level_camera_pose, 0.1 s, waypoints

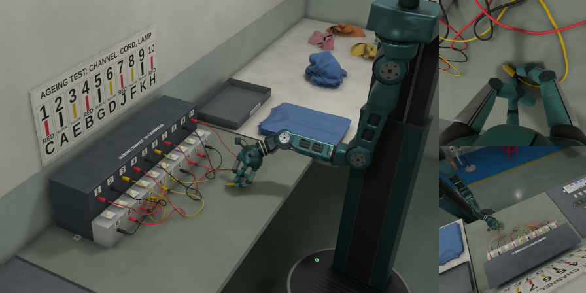R 89 1210 1674, -48 87 -8, 86 49 13, 26, tips 0 30 107, 14 8 152, -15 9 152. Base. Camera 2009, 1 53 84, 100 -3 0
R522802668452587492586549513026t500500500i500500500m500500500 B500500500

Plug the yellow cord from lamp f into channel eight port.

R522804668453588492587548513012i488493495m513492495 B500500499
